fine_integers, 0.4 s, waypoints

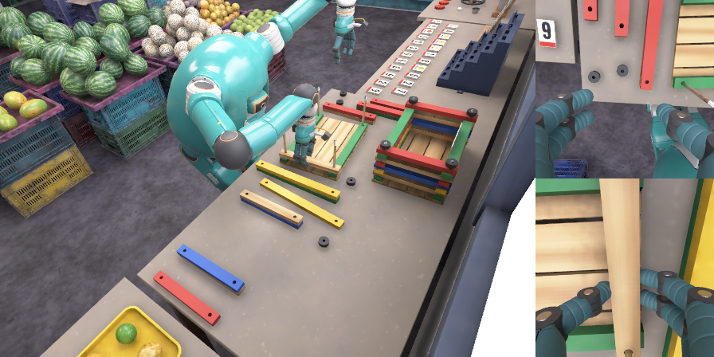R 409 -158 844, 0 -2 -100, -7 -100 2, 22, tips 0 -20 145, 12 20 146, -12 20 146. L 394 254 1020, 0 0 -100, -15 -99 0, 61, tips 0 40 145, 12 -39 147, -12 -39 147. Base. Camera 745 -940 1585, -39 61 -69, 89 45 -10
40942,-15819,84423,31198,-1046,-3,2215,0,-1956,14476,1152,1977,14622,-1151,1962,14606,39398,25408,101960,31316,-2352,-59,6138,0,3994,14497,1151,-3854,14673,-1151,-3855,14674,0,0,0

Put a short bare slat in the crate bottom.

40946,-15826,84795,31197,-1056,-6,2696,0,-2245,14525,1151,2338,14665,-1152,2321,14647,39380,25425,101979,31317,-2353,-61,6196,0,4018,14498,1152,-3914,14672,-1151,-3915,14673,-2,0,0
